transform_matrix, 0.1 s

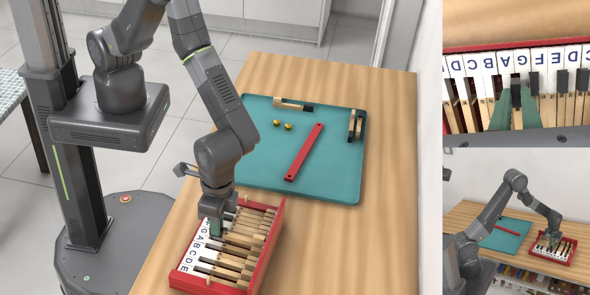R 434 -412 77, 0 0 -100, 14 99 0, 11. Base. Camera 610 -1197 965, -16 76 -63, 98 20 -1
matrix: -0.990 0.141 -0.004 0.434 0.141 0.990 0.002 -0.412 0.004 0.001 -1.000 0.077; gripper: 0.011
base: 0.000 0.000 0.000

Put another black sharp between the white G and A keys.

matrix: -0.990 0.141 -0.004 0.434 0.141 0.990 0.002 -0.412 0.004 0.001 -1.000 0.067; gripper: 0.000
